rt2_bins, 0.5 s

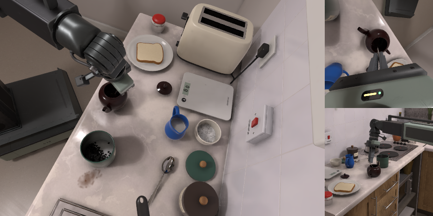R 428 -522 112, 21 24 -95, -29 94 18, 7. Camera 293 -872 703, 34 33 -88, 87 -46 17

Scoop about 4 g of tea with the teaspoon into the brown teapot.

0 112 133 157 121 53 123 254
